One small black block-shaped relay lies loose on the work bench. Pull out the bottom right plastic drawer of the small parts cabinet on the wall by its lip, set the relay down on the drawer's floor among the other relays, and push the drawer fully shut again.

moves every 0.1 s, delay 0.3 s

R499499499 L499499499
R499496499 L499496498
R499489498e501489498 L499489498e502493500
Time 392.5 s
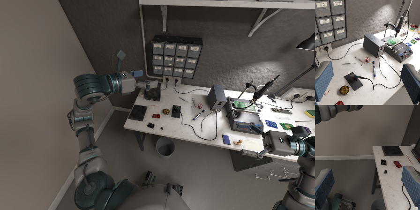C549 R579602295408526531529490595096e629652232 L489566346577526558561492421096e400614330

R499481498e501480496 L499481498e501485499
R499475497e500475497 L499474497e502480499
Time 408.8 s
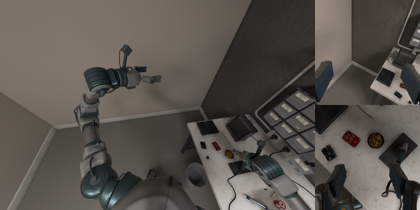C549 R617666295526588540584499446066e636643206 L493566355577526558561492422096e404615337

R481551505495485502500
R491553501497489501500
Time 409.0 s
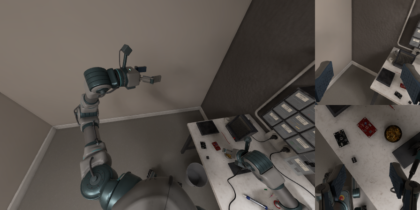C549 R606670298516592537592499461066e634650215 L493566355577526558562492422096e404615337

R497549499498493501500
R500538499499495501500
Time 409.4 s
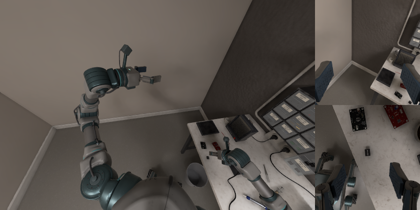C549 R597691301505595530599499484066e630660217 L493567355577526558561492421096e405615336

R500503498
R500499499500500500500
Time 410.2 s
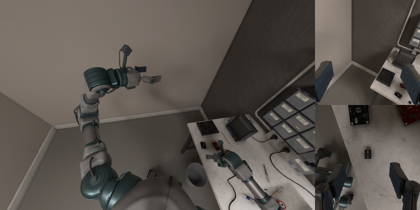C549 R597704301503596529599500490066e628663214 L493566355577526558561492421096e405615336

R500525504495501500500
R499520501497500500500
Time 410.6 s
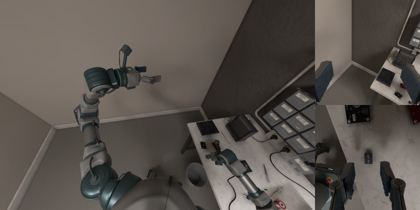C549 R597713303502598522599500490039e625668218 L493566355577526558561492422096e405615336

R500506499
hold
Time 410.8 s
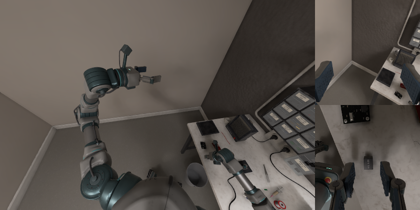C549 R597719304502598518599500489039e624670220 L493567355577526558561492422096e405615336

hold
hold
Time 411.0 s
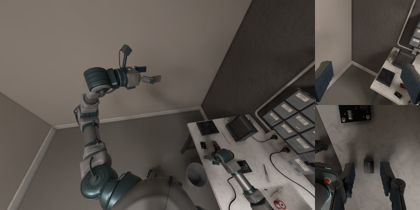C549 R597722304502599517599500489039e623671220 L493566355577526558561492421096e405615336

hold
hold
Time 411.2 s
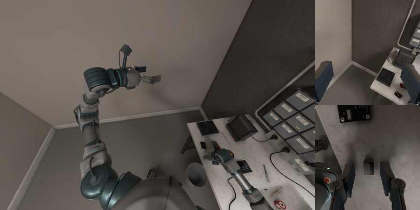C549 R597723304502599517599500489039e623671220 L493566355577526558561492421096e405615336

R502499499
hold
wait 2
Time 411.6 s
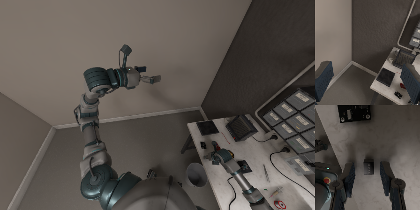C549 R597723304502599517599500489039e623671220 L493566355577526558561492421096e405615336

R500499499500500500473
hold
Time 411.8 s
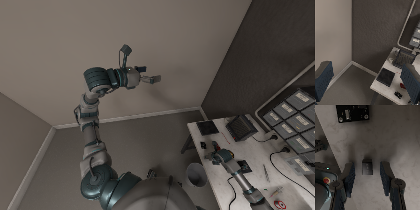C549 R597723304502599517599500489039e623671220 L493567355577526558561492421096e405615336

hold
hold
hold
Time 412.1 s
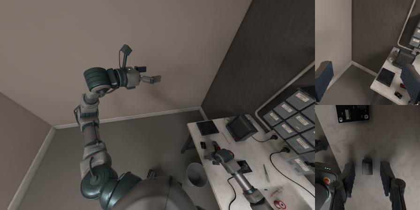C549 R597723304502599517599500489038e623671220 L493567355577526558561492421096e405615336

hold
R499492499
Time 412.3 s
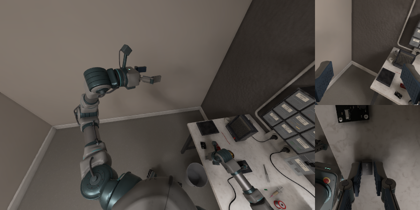C549 R597723304502599517599500489015e623671220 L493567355577526558561492421096e405615336

R499480499
R500466499
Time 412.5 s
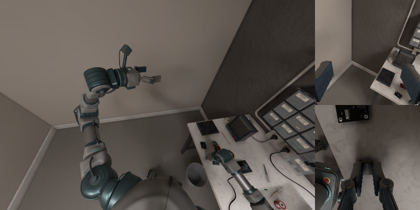C549 R597723304502599517599500489015e623671220 L493566355577526558561492421096e405615336

R500454499501499499500
R500447499501498499500
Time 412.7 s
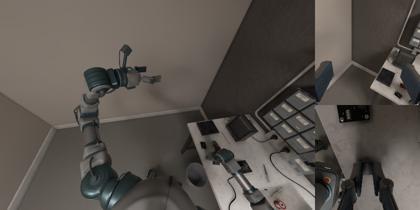C549 R597721304502599517599500489015e623670220 L493566355577526558561492421096e405615336

R500445499500498499500
R500444499500498499500
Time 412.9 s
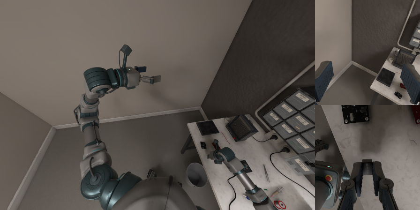C549 R597713304502598517599500489015e625668220 L493566355577526558561492421096e405615336

R499443499500497499500e512474518
R502443498500497499500e517461515
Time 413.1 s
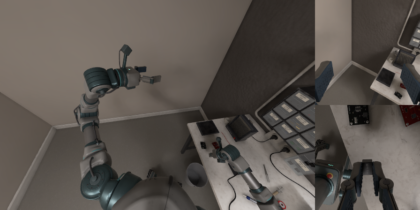C549 R597704304502598518600499491015e627665222 L493566355577526558561492421096e405615336

R507444496500497499500e519453509
R515447493500497499500e517452499
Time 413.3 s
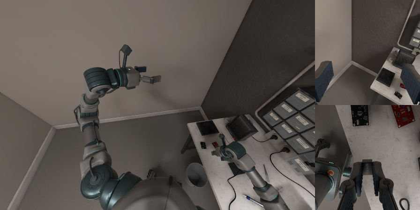C549 R597689304503598519600498493015e629661225 L493567355577526558561492421096e405615336

R523450490500497499500e513461490
R532456488501496498500
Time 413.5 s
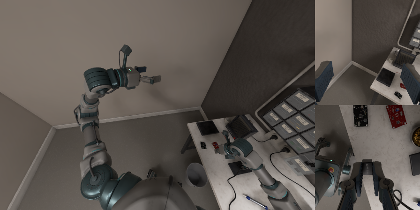C549 R598677304504598519600497495015e633653228 L493567355577526558561492421096e405615336

R539464485501496498500
R544472483501496498500
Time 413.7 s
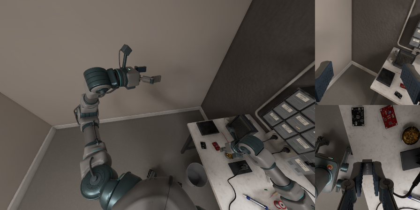C549 R601669303504598519600496497015e637643228 L493566355577526558561492421096e405615336

R548478481501496497500
R549484481500496497500
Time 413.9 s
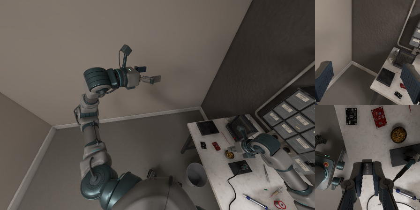C549 R609657300505598520600494500015e639636224 L493567355577526558561492421096e405615336

R550488480500496497500
R551491480501496497500
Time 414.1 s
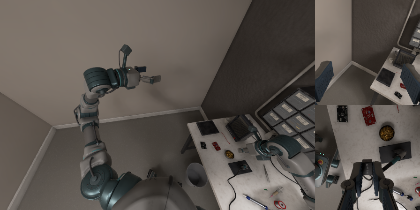C549 R619652296506598521600493503015e640631217 L493566355577526558561492421096e405615336

R551492480501497496500
R551492481500497496500
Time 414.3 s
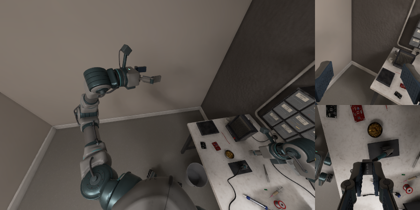C549 R628650293507598521600492506015e640627209 L493566355577526558561492421096e404615336

R551493483500496496500
R552494486500497496500
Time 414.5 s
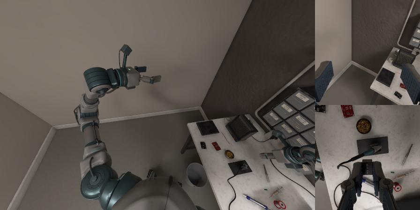C549 R642648287508597522599490509015e639622202 L493566355577526558561492421096e404615336

R553495489500498496500
R554496494500498495500
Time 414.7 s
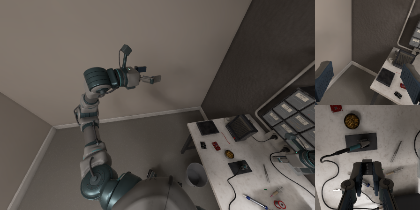C549 R653646284510597522598488512015e638619197 L493566355577526558561492421096e404615337

R554497499499499495500
R553499503499500495500
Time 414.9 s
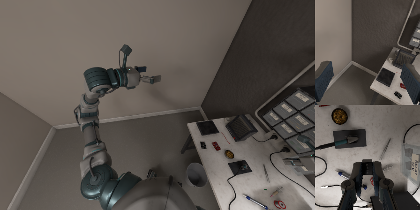C549 R664645281511597523598485514015e637618195 L493566355577526558561492421096e404615337

R551500507499500494500
R544500508499500495500
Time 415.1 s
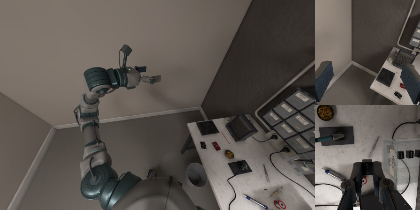C549 R677645279514596523597483516015e638619198 L493566355577526558561492421096e404615337

R533500507499500496500
R520499505499501496500
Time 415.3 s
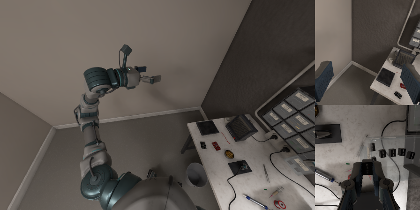C549 R688645280516596522597480516015e639623204 L493566355577526558561492421096e404615337

R507498503
hold
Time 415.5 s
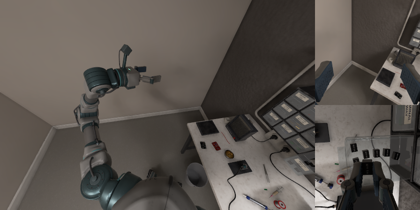C549 R698646281518596522596479517015e639625212 L492566355577526558561492422096e404615336

hold
hold
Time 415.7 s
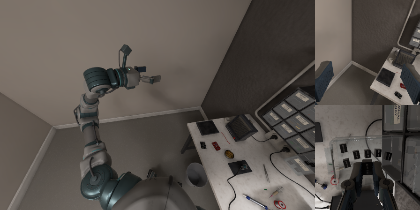C549 R701646282520596521596477516015e639625217 L492566355577526558561492421096e404615336

hold
hold
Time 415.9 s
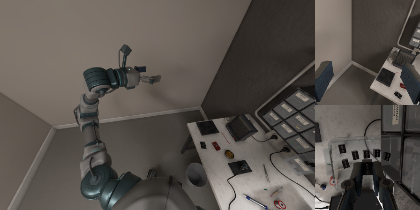C549 R702646282520596521596476516015e640625218 L492566355577526558561492421096e404615336

R497498500
R496498500
hold
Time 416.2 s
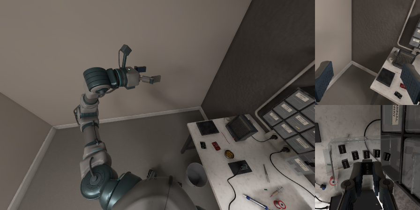C549 R702646282521596521596476516015e640625218 L492566355577526558561492421096e404615336

hold
hold
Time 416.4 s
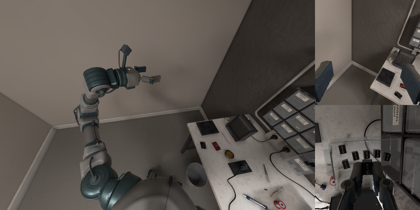C549 R701646282521596521596476516015e640625218 L492566355577526558561492421096e404615336

R499508503500499503500
R500519507500499507500
R501526510499500508500
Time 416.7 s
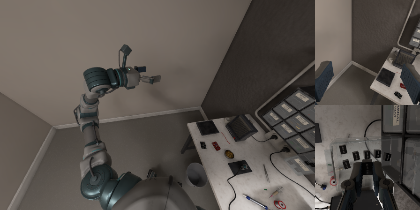C549 R701646282521596521596476516015e640626217 L492566355577526558561492421096e404615336

R502528510498500508500
R501526508498500506500
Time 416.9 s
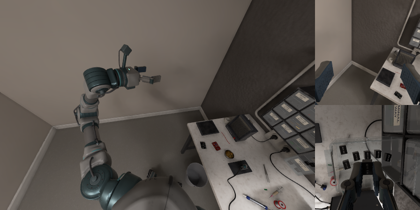C549 R701647283519596521596478516015e640626218 L492566355577526558561492421096e404615337

R499523505499500505500
R499518502499500503500
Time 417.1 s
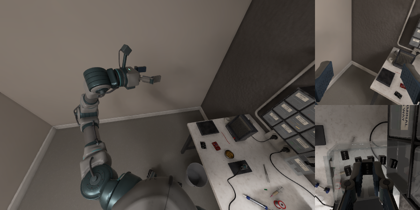C549 R702653285512597521597484517015e639627223 L492566355577526558561492421096e404615337

R499514501499501502500
R498507500
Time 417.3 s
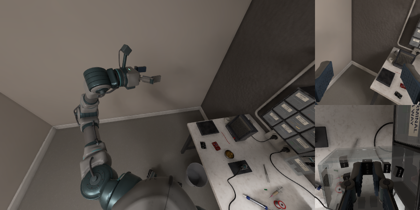C549 R702660287507598519598490517015e639628227 L492566355577526558561492421096e404615336

R498501499500500500500
hold
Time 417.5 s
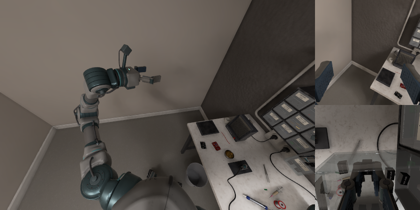C549 R702664288504598519598492517015e638629230 L492566355577526558561492421096e404615336

hold
hold
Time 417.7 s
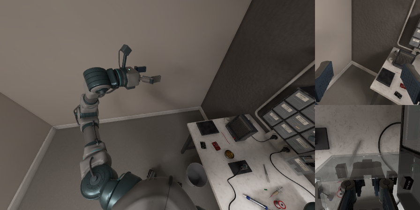C549 R703667288503598518598494516015e638630231 L492566355577526558561492421096e404615336

hold
R498501500
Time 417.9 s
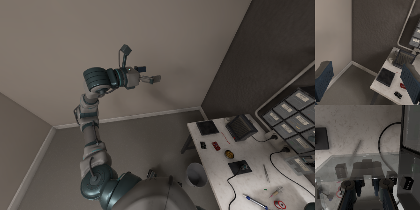C549 R703667288503598518598494517015e638630231 L492566355577526558561492421096e404615336

R498503499
R498504499
R498502499
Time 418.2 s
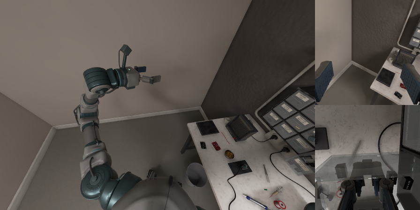C549 R703667288503598518598494517015e638630231 L492566355577526558561492421096e404615336

R498502500
R498501499
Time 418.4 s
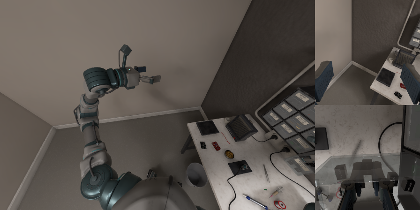C549 R703668288503598518598494517015e638630230 L492566355577526558561492421096e404615336

R498501499
R499501499
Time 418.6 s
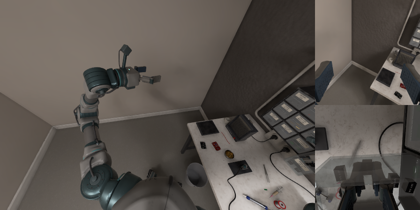C549 R703669288503598518598494517015e638630230 L492566355577526558561492421096e404615336

R498502499
R498498499
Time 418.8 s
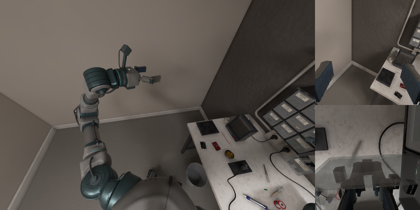C549 R703670288503598518598494517015e638631230 L492566355577526558561492421096e404615336

hold
hold
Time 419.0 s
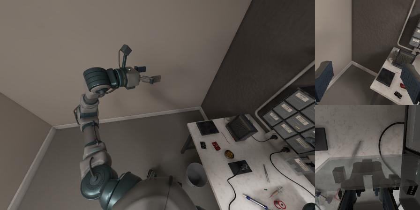C549 R703670288503598518598494517015e638631230 L492566355577526558561492421096e404615336

hold
hold
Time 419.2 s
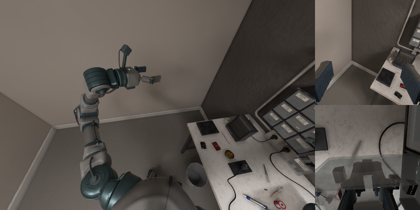C549 R703670288503598518598494517015e638631230 L492566355577526558561492421096e404615336

hold
R498498499500500500507
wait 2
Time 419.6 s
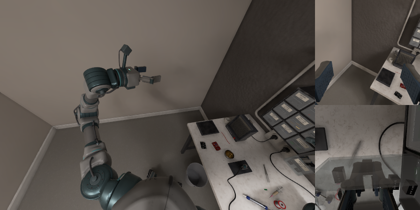C549 R703670288503598518598494517015e638631230 L492566355577526558561492421096e404615336

hold
R498497499
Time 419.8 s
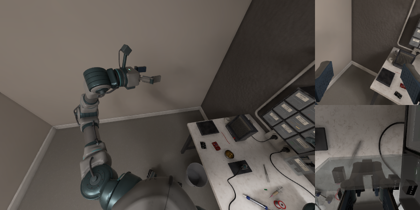C549 R703670288503598518598494517019e638631230 L492566355577526558561492421096e404615336

R498489498500500499500
R498480497501500498500
R498473496502500496500
